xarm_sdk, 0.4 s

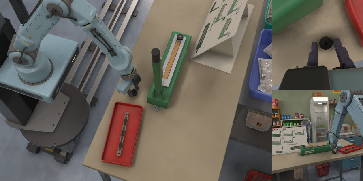R 550 33 21, 33 -9 -94, -25 -97 0, 34. Base. Camera 823 -599 1329, -18 42 -89, 94 34 -3
arm.set_servo_cartesian([550.5, 33.5, 21.2, 179.9, -20.1, -14.6])
arm.set_gripper_position(399)
base.move(0.0, 0.0, 0.0)

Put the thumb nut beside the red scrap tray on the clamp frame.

arm.set_servo_cartesian([549.9, 28.7, 18.6, 179.9, -20.1, -14.6])
arm.set_gripper_position(369)
base.move(0.0, 0.1, 0.0)
